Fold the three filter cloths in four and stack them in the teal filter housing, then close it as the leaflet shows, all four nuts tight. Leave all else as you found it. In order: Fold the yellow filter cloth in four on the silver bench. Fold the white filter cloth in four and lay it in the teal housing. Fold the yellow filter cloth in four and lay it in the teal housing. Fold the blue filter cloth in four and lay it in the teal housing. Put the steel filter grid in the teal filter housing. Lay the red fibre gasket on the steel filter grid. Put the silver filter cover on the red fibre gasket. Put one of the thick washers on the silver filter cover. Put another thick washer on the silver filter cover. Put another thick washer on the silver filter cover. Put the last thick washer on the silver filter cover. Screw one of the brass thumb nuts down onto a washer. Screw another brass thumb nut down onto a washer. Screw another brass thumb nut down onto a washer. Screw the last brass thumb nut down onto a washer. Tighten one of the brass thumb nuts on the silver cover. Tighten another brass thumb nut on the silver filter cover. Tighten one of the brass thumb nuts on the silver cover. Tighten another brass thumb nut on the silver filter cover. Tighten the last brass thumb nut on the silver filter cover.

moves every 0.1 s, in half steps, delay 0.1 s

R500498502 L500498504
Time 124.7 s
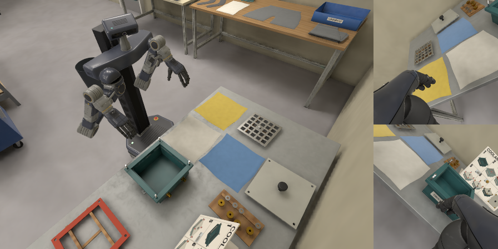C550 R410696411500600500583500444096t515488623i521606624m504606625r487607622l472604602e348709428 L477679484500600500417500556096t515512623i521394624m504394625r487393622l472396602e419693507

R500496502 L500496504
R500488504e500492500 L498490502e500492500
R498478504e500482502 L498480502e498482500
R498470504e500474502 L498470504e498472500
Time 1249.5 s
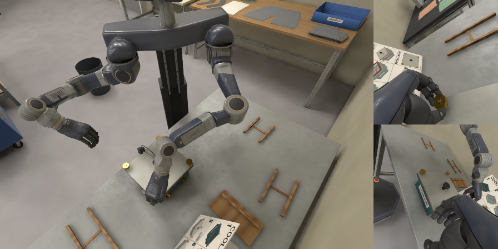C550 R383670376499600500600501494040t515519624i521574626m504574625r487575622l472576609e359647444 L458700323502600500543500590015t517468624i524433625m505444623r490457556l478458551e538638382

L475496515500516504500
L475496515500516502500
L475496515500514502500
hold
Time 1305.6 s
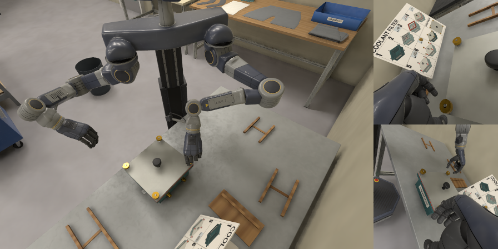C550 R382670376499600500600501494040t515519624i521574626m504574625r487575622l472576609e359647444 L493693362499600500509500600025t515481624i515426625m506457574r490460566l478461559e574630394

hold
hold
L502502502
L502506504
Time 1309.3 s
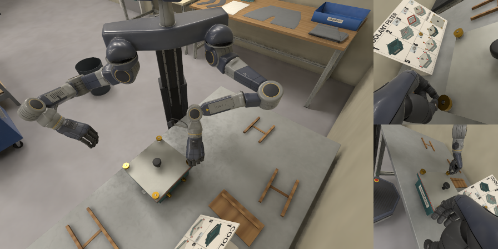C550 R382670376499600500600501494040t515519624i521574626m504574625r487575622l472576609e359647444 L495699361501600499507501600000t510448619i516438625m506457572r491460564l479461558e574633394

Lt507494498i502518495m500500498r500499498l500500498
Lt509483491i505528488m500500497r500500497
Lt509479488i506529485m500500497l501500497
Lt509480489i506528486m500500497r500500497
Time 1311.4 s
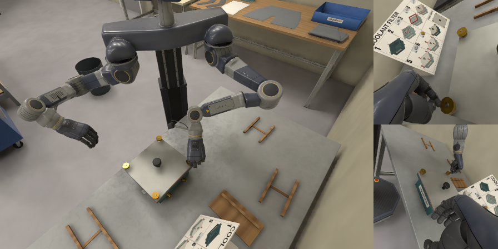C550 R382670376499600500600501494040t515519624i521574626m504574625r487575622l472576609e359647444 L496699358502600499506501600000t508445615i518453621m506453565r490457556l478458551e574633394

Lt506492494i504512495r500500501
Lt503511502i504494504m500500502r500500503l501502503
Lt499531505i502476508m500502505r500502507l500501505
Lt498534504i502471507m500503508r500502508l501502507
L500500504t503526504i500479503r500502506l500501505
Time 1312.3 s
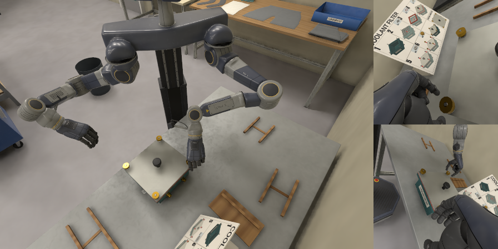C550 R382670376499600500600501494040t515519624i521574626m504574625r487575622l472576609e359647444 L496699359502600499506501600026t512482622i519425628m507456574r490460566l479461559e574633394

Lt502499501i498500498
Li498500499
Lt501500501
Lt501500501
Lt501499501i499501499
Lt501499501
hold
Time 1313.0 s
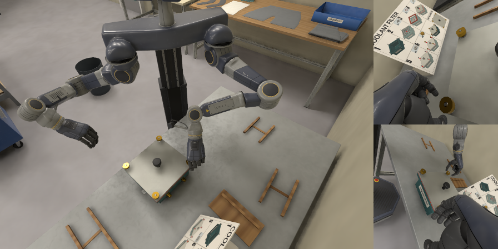C550 R382670376499600500600501494040t515519624i521574626m504574625r487575622l472576609e359647444 L496699359502600499506501600024t515480624i516427626m507456574r490460566l478461560e574633394

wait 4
L498500508500502502500
L493500514500506502500
L491498518502510502500
L491498514502510502500
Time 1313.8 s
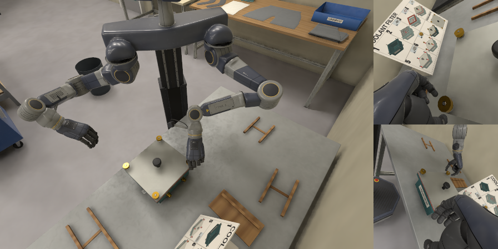C550 R382670376499600500600501494040t515519624i521574626m504574625r487575622l472576609e359647444 L495699360501600499508501600024t515480624i515427625m507456574r490460566l478461560e574633395

L492500510500510502500
L494500510500508502500
hold
L500500504500502502500
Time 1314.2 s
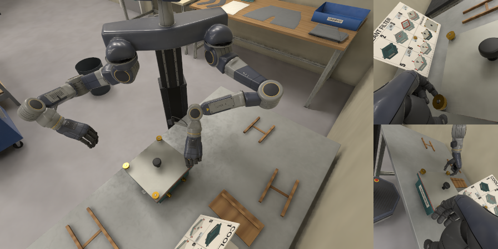C550 R382670376499600500600501494040t515519624i521574626m504574625r487575622l472576609e359647444 L493699363500600500515500599024t515480624i515427625m507456574r490460566l478461560e575633395

hold
hold
L502498502
L504498498500500498500
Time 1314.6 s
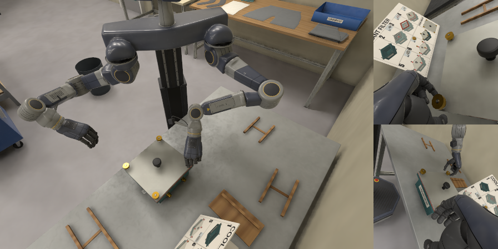C550 R382670376499600500600501494040t515519624i521574626m504574625r487575622l472576609e359647444 L493700363499600500516500599024t515480624i515427625m507456574r490460566l478461560e575633395

L506498496
L504498498500498498500
hold
L502500502500500500500
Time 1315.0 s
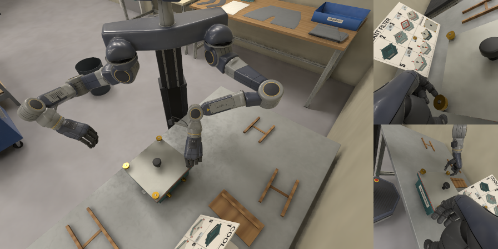C550 R382670376499600500600501494040t515519624i521574626m504574625r487575622l472576609e359647444 L493699362501600500515500599024t515480624i515427625m507456574r490460566l478461560e575633395

L502500502
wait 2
Lt500495500i500504500
hold
Li500504500
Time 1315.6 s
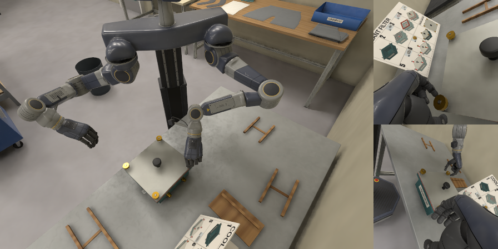C550 R382670376499600500600501494040t515519624i521574626m504574625r487575622l472576609e359647444 L493699362500600500515500599022t515479624i515428625m507456574r490460566l478461560e575633395

Lt500496500i500504500
Lt500496500i500504500
Lt500496500i499500500
Lt500496500i500499500
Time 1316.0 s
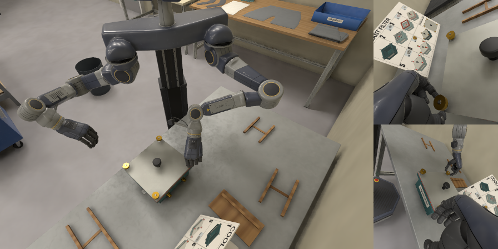C550 R382670376499600500600501494040t515519624i521574626m504574625r487575622l472576609e359647444 L493699362500600500515500599015t515473624i515432626m507456574r490460566l478461560e575633395

Lt500495499i500506499
Lt502483495i503519495m500500498r500500498l501500498
Lt503472489i505530489m500500497r500500497
Lt503468486i505533486m500500497l501500497
Lt503468486m500500497r500500497
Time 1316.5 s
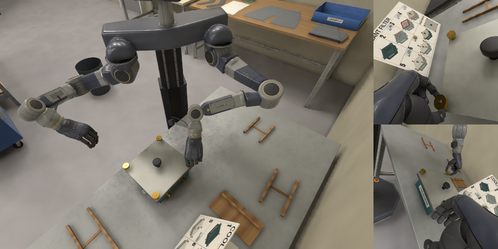C550 R382670376499600500600501494040t515519624i521574626m504574625r487575622l472576609e359647444 L494699362501600500515500599010t516470624i522434626m507456572r490460564l479461558e575633395

Li498532485m500500497r500500497l500500497
Lt511475489i501532485m500500497r500500497
Lt513475489m500500497r500500497l500500498
Lt514474489i504531486m500500497r500500497l500499498
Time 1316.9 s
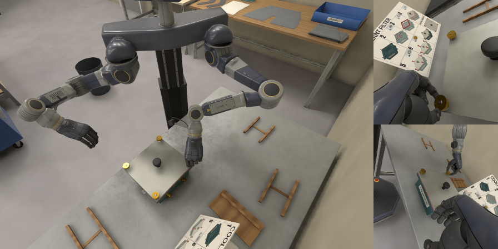C550 R382670376499600500600501494040t515519624i521574626m504574625r487575622l472576609e359647444 L494700361501600500515500599004t508465622i517436625m507456568r490460560l479461555e575633395

hold
Lt510472488i505526488m500500497r500499498l500499498
hold
hold
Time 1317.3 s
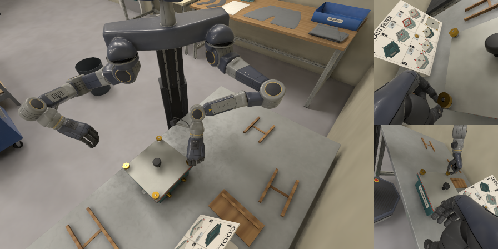C550 R383670376499600500600501494040t515519624i521574626m504574625r487575622l472576609e359647444 L496700361501600500514500599000t514461622i516442623m507456564r491459558l479460552e575633396

Li505526488m500499499r499499499l500499499
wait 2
Lr500499499
hold
L496498502500500500500
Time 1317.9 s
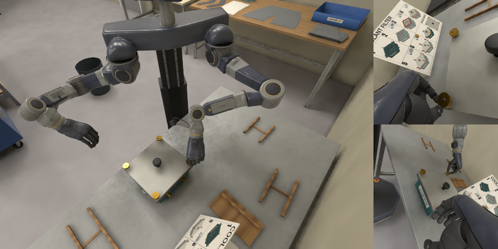C550 R383670376499600500600501494040t515519624i521574626m504574625r487575622l472576609e359647444 L496700361501600500514500599000t514461622i516442624m507455563r490458556l478458551e575632396

hold
Lt504479490i505525487r500499500
hold
hold
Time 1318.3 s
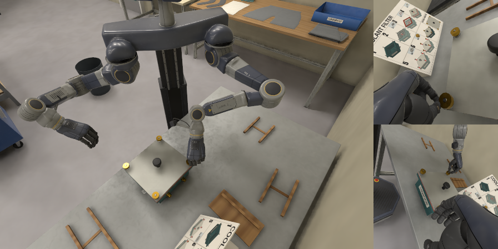C550 R382670376499600500600501494040t515519624i521574626m504574625r487575622l472576609e359647444 L496700360502600500514500599000t514454620i517446624m507455563r490457556l478458551e576632396

Lt505480490i506527486
Lt505480489
L500498502500500500500i506526486
hold
Lt505481488i506525486
L498500504
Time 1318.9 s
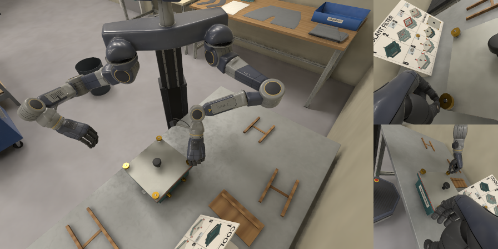C550 R382670376499600500600501494040t515519624i521574626m504574625r487575622l472576609e359647444 L496699360502600500513500599000t513453620i516446624m507455563r490457556l478458551e576632396

Lt505482488i506524486
L502498502500500500500t505483489i506523487
hold
L500498504t504483489i506521488
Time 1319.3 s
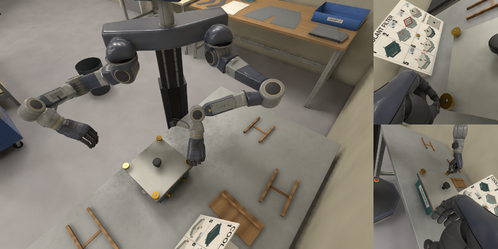C550 R382670376499600500600501494040t515519624i521574626m504574625r487575622l472576609e359647444 L497699360502600500513500599000t513454619i517447623m507455563r490457556l478458551e576632396

Lt504484489i506520489
Lt504486490i506517490
Lt502501497i503503498m500501503r500502502l501501502
Lt501521503i501483504m499501507r500501504l501502505
Lt500527504i499473506r500502506
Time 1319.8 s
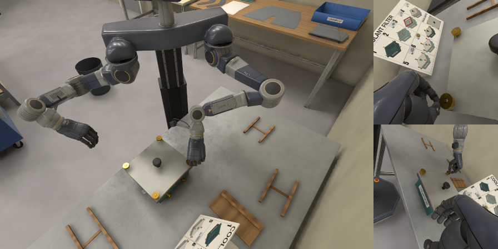C550 R382670376499600500600501494040t515519624i521574626m504574625r487575622l472576609e359647444 L497699360503600500513500599000t514456617i517447622m507456564r490457557l478459552e576632396

Lt500524504m500500506
Lt500514503i498490501m500500505r500500502l500500502
Lt500504502i499500499m500500504r500500502
Lt501499502i500503499r500500502l500500502
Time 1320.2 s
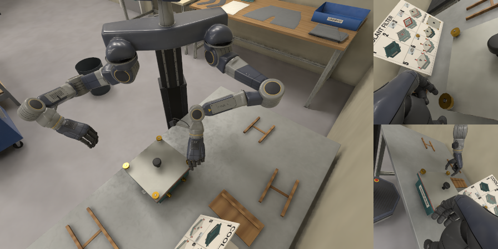C550 R382670376499600500600501494040t515519624i521574626m504574625r487575622l472576609e359647444 L496699360502600500513500599030t514484622i516422628m506457573r490459562l479460557e576632396

Li500502499
Lt501498501i500502499r500500502l500500502
Lt500498500
Lt500498500i499501499
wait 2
L498500504500504502500i500501500
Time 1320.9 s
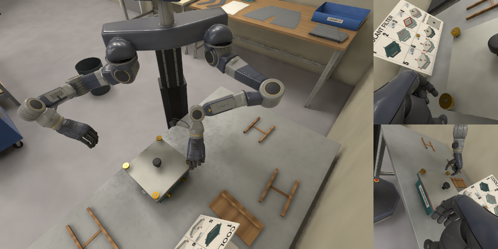C550 R382670376499600500600501494040t515519624i521574626m504574625r487575622l472576609e359647444 L496699360502600500513500599024t515480624i515426626m506456574r490459565l478460559e576632396

L486500509500512504500t500499501
L480498513500520504500
L488498508500520502500
L498498504500518500500
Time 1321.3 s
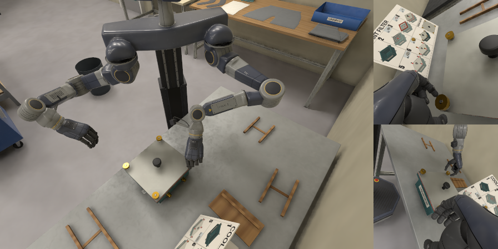C550 R382670376499600500600501494040t515519624i521574626m504574625r487575622l472576609e359647444 L494699361500600500522500598023t515480624i515427626m506456574r490459565l478460559e576632396

L502498502500516500500
L502498502500512500500
L502500502500506500500
hold
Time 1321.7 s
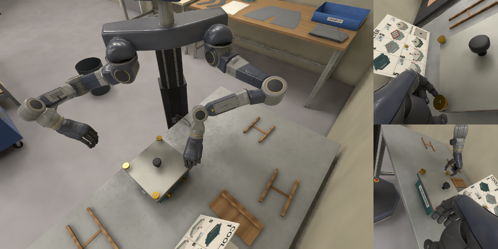C550 R382670376499600500600501494040t515519624i521574626m504574625r487575622l472576609e359647444 L493699362501600500533500594023t515479625i515427626m506456574r490459565l478460559e578630397

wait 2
L502498502
Lt500495500i500506500
hold
Lt500495500i500506500
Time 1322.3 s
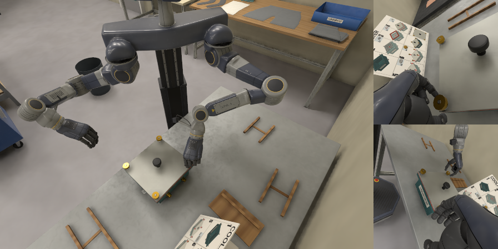C550 R382670376499600500600501494040t515519624i521574626m504574625r487575622l472576609e359647444 L493699362501600500534500594019t515477625i515430626m506456574r490459565l478460559e579630398

Lt500495500i500506500
Lt500495500i500501500
Lt500495500
Lt501491498i502513497m500500499
Lt502480493i504527491m500500497r500500498l501500498
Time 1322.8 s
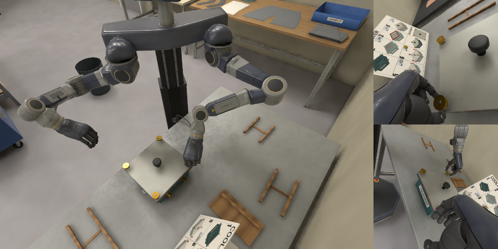C550 R382670376499600500600501494040t515519624i521574626m504574625r487575622l472576609e359647444 L493699362501600500534500594013t515472625i515432626m506456574r490459565l478460559e579630397

Lt504469487i506537484r500500497
Lt504469486i506536483m500500497l501500497
Lt506469486i506535483m500500497r500500497
Lt508470487m500500497r500500497l500500498
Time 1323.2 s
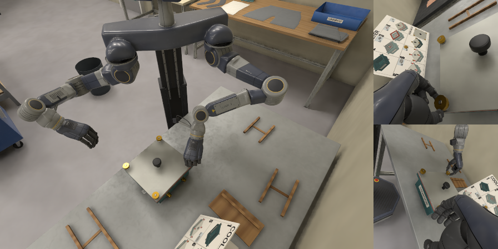C550 R382670376499600500600501494040t515519624i521574626m504574625r487575622l472576609e359647444 L493699361501600500534500594007t512468624i516436626m506456571r490459563l479460557e579630398

Lm500500497l500500498
Lt509470487m500500497r500500497l500500498
hold
Li507534484m500500497r500499497l500499498
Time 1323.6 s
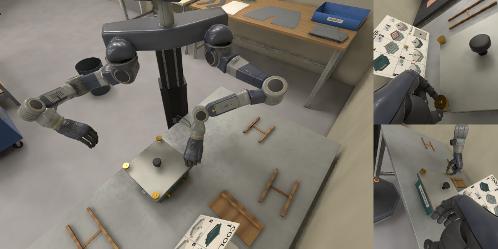C550 R382670376499600500600501494040t515519624i521574626m504574625r487575622l472576609e359647444 L494699361501600500534500594006t511468623i515436626m506456567r490459559l479460554e579630398

hold
hold
Lt510470487m500499498r499499499l500499498
hold
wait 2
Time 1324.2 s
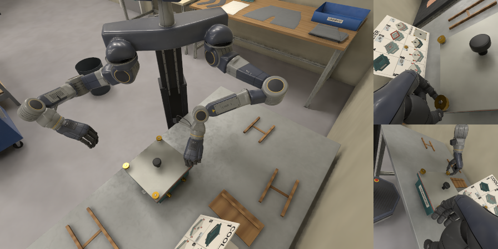C550 R382670376499600500600501494040t515519624i521574626m504574625r487575622l472576609e359647444 L494699361501600500534500594007t512468623i515436626m506455563r490458557l478459551e579630398

L496498508500506502500
L494498508500510502500e502488500
L494498508502512502500
L492498508502512500500
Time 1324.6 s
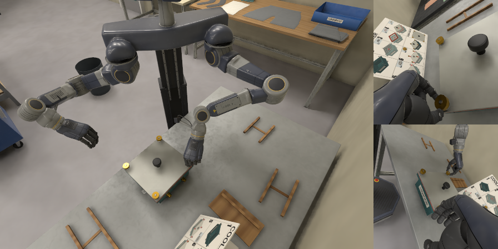C550 R382670376499600500600501494040t515519624i521574626m504574625r487575622l472576609e359647444 L494699361501600500538500593007t513468624i515437626m506455563r490458557l478459551e579629398

L492498510500512500500
L490498510500514502500t510470486r500499499
L490498510502514502500
L488498510502512502500
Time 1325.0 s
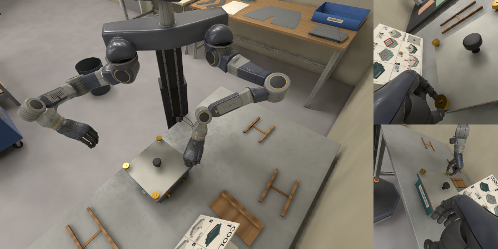C550 R382670376499600500600501494040t515519624i521574626m504574625r487575622l472576609e359647444 L494699361501600500546500589007t515468624i515437626m506455563r490457556l478459551e580627398

hold
hold
L486498513500506502500
L486498513500510502500
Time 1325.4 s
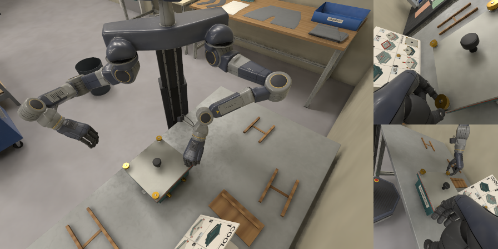C550 R383670376499600500600501494040t515519624i521574626m504574625r487575622l472576609e359647444 L494699361502600500549500587007t516468624i515437626m506455563r490457556l478459551e580626398

L485498515502512504500
L485498515502512504500
L483498515502512502500t506470487i507533485
L483498517502512502500
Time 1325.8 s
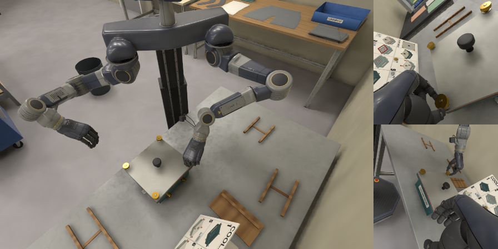C550 R383670376499600500600501494040t515519624i521574626m504574625r487575622l472576609e359647444 L494699361501600499555500584007t517468624i515437626m506455563r490457556l478459551e581625399

L483498517502512504500
L481498517502512504500
hold
hold
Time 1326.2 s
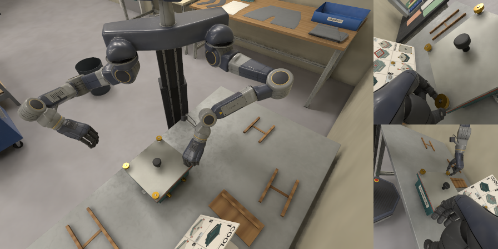C550 R383670376499600500600501494040t515519624i521574626m504574625r487575622l472576609e359647444 L494699360502600499560500580008t517468624i515436626m506455563r490457556l478459551e582623399

Lt504465483i508538480
Lt505461479i509542476
Lt506460479i510543475
Lt506460479
L481498517t505461479
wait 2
L479498519502508502500
L477498521502510502500e494492492
L475498521502512504500t504461478i510544474e492492492
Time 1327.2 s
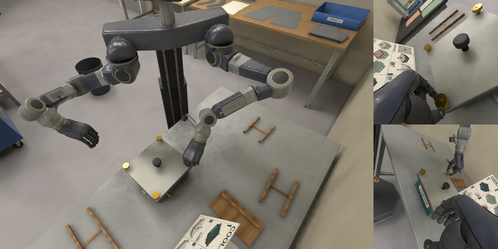C550 R383670376499600500600501494040t515519624i521574626m504574625r487575622l472576609e359647444 L494699361502600499561499579007t517467623i515436626m506455563r490457556l478459551e581622399

L473498523502512504500e494490492
L473498525502512504500e492494492
L471498525504514504500e492496492
L471498525e496496494
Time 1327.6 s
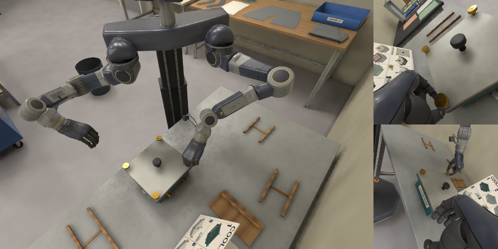C550 R383670376499600500600501494040t515519624i521574626m504574625r487575622l472576609e359647444 L494700361502600498565500576006t517466623i515435626m506455563r490457556l478459551e581620399

hold
hold
hold
L469498527502510504500
L467498529502512504500
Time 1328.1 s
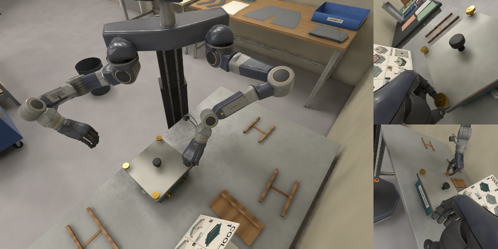C550 R383670376499600500600501494040t515519624i521574626m504574625r487575622l472576609e359647445 L494699361502600499566499575006t517466623i515435626m506455563r490457556l478459551e581619399

L467498531504512506500
L465498531504514506500
L463498533504514504500
L463498535504514504500
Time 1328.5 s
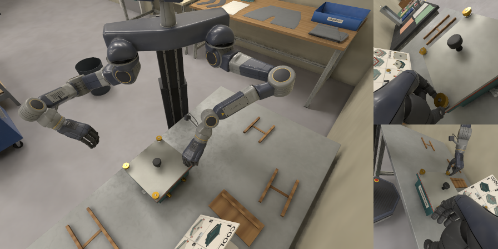C550 R383670376499600500600501494040t515519624i521574626m504574625r487575622l472576609e359647445 L494700361502600498569500572006t517466623i515434626m506455563r490457556l478459551e581619399

hold
hold
L463498535506512506500
L461498538506516506500
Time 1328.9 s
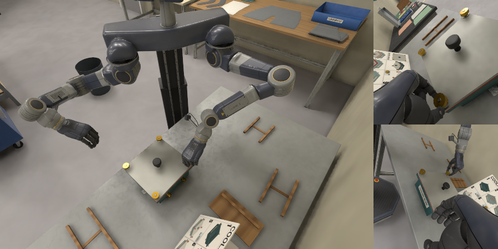C550 R383670376499600500600501494040t515519624i521574626m504574625r487575622l472576609e359647445 L494700361503600498570500571007t516466623i514433626m506455563r490457556l478459551e581618399

hold
hold
L467496533t505465482i510546476
L471496529t503472487i508540482
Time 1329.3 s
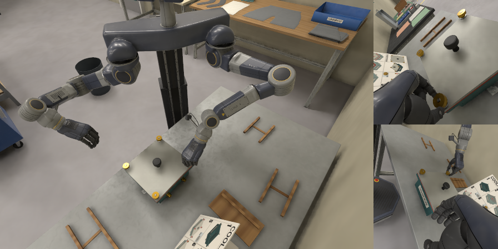C550 R383670376499600500600501494040t515519624i521574626m504574625r487575622l472576609e359647445 L494700361503600498572499569007t516465623i514432626m506455563r490457556l478459551e581617398

L475498525t503476490i507536486
L479498523t502479492i506532488
L483498519t501481493i505530489
L487498517t501482494i505528491
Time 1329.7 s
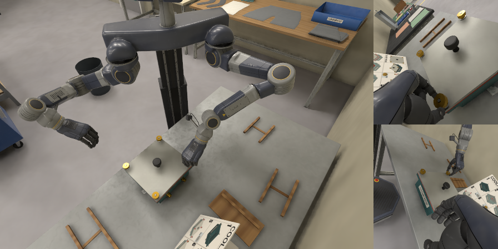C550 R383670376499600500600501494040t515519624i521574626m504574625r487575622l472576609e359647445 L494699361502600499573500568008t516467623i514433626m506455563r490457556l478459551e581616399

L491498514t500482494i502527491
L498500510t504482494i495525491
L504500504i500524491
Lt509482494i503524492
